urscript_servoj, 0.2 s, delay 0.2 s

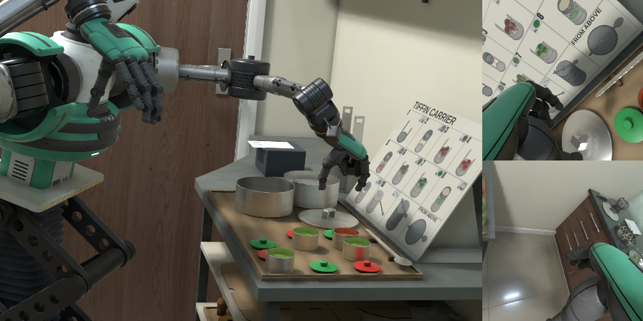R joints 118 100 -55 137 -81 102 -133, 327 -334 311, -1 0 -100, 98 -18 -1, 96, tips 15 -12 123, 21 106 124, 4 106 125, -13 107 122, -28 104 102. L joints 98 33 -85 89 49 -105 75, 599 186 107, -17 25 -95, -86 -51 2, 45, tips 15 -6 125, 15 -87 126, 6 -43 74, -10 -41 66, -21 -39 59. Torso joints 185. Base. Camera 838 -1458 535, -26 94 -23, 95 29 8
servoj([2.0616, 1.7429, -0.9651, 2.3919, -1.4139, 1.7812, -2.3259]) # right
rq_move(0) # right
set_thumb([0.015, -0.012, 0.123]) # right
set_index([0.021, 0.106, 0.124]) # right
set_middle([0.004, 0.106, 0.125]) # right
set_ring([-0.013, 0.107, 0.122]) # right
set_little([-0.028, 0.104, 0.102]) # right
servoj([1.7122, 0.5682, -1.4858, 1.5552, 0.8556, -1.8245, 1.3119]) # left
rq_move(136) # left
set_thumb([0.015, -0.006, 0.125]) # left
set_index([0.015, -0.087, 0.126]) # left
set_middle([0.006, -0.043, 0.074]) # left
set_ring([-0.010, -0.041, 0.066]) # left
set_little([-0.021, -0.039, 0.059]) # left
set_torso([0.185])
set_base([0.000, 0.000, 0.0000])

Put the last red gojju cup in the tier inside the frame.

servoj([2.0624, 1.7429, -0.9642, 2.3914, -1.4116, 1.7818, -2.3255]) # right
servoj([1.7071, 0.0814, -1.5533, 0.9839, 0.7968, -1.8908, 1.3278]) # left
set_thumb([0.015, -0.006, 0.124]) # left
set_index([0.015, -0.088, 0.126]) # left
